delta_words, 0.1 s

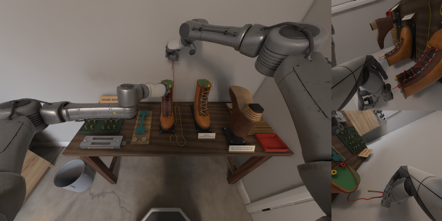R 42 234 739, 2 83 56, -98 -9 17, 0, tips 18 42 125, 20 53 123, 7 48 68, -11 46 61. L -27 326 545, 7 31 95, -100 0 7, 5, tips 17 -35 122, 18 -66 124, 7 -47 80, -11 -43 71. Base. Head 0 42. Camera 616, 0 67 74, 100 0 0

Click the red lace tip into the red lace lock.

R left 9 down 24 near 12 tipnear 4 ccw 5 tipright 3t502513494i501494497m500499500r500499500 L right 0 close 1t500500500i501500500m500500500r500500499 B500500500
